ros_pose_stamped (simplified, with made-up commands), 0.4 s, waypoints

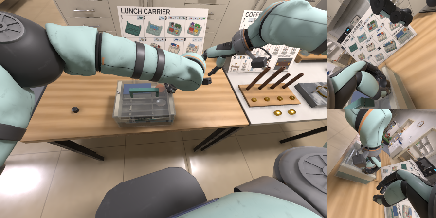R 450 -281 212, 0 0 -100, 67 74 0, 13, tips 12 26 104, 18 52 105, 3 52 105. L 475 -165 123, 0 1 -100, -100 -6 0, 19, tips 13 -23 104, 18 -54 105, 4 -54 105. Base. Camera 179 -25 509, 47 -19 -86, -28 -96 6
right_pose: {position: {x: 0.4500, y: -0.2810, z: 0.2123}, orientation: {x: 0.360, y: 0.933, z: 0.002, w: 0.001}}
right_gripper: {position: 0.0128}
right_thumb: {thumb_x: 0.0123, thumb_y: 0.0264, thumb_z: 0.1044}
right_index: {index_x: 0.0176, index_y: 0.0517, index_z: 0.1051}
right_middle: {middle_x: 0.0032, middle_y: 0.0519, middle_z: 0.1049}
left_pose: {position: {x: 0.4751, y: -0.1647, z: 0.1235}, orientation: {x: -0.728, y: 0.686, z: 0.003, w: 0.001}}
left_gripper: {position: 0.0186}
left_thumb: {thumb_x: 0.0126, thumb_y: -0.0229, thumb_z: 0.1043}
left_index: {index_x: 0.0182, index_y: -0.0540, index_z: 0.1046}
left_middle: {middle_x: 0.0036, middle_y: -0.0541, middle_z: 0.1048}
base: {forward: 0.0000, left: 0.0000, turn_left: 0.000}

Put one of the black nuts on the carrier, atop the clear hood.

right_pose: {position: {x: 0.4503, y: -0.2814, z: 0.2121}, orientation: {x: 0.361, y: 0.933, z: 0.002, w: 0.001}}
right_thumb: {thumb_x: 0.0124, thumb_y: 0.0264, thumb_z: 0.1044}
right_index: {index_x: 0.0176, index_y: 0.0514, index_z: 0.1051}
right_middle: {middle_x: 0.0032, middle_y: 0.0515, middle_z: 0.1049}
left_pose: {position: {x: 0.4755, y: -0.1650, z: 0.1227}, orientation: {x: -0.639, y: 0.769, z: -0.002, w: -0.001}}
left_gripper: {position: 0.0034}
left_thumb: {thumb_x: 0.0146, thumb_y: -0.0398, thumb_z: 0.0993}
left_index: {index_x: 0.0179, index_y: -0.0468, index_z: 0.1028}
left_middle: {middle_x: 0.0039, middle_y: -0.0490, middle_z: 0.1032}
base: {forward: 0.0000, left: -0.0001, turn_left: 0.000}
